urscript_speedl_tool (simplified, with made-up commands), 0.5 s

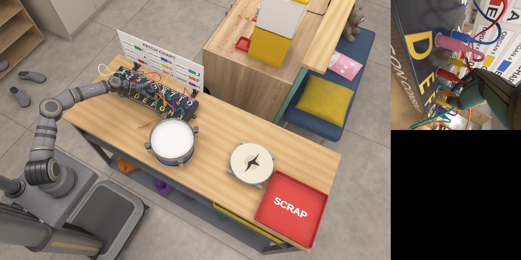R -217 1178 796, 70 53 -47, 56 0 83, 5, tips 12 27 104, 13 50 106, 6 38 52. Base. Camera 1259, 0 89 45, 100 0 0

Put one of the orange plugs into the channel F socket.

speedl(in_tool([0.000, 0.000, 0.000, 0.00, 0.00, 0.00]), a=5)
rq_move(223)
set_thumb([0.000, -0.007, 0.000])
set_index([-0.002, 0.010, 0.000])
set_middle([0.000, -0.002, 0.004])
set_base([0.000, 0.000, 0.000])
